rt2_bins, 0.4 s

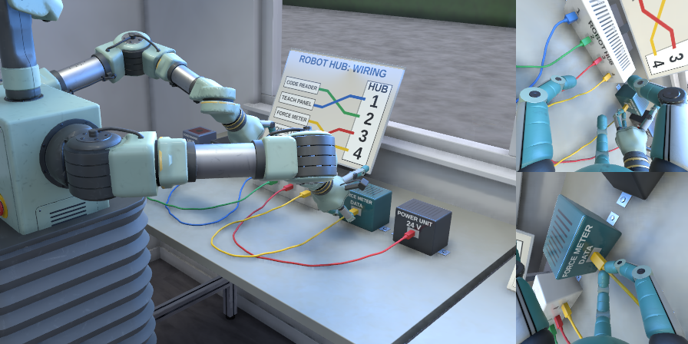R 707 -253 56, 72 0 -69, -69 -1 -72, 77, tips 0 -117 122, 9 8 144, -8 8 144. L 612 -48 179, 68 1 -74, 74 0 68, 84, tips 0 50 147, 43 -25 146, -43 -25 146. Base. Camera -387 -1048 692, 65 67 -37, 72 -70 0

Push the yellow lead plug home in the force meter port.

0 128 128 128 128 128 128 103 128 134 134 145 137 133 111 137 133 128 128 128 128 128 128 105 128 128 128 128 128 128 128 128 128 128 128 128
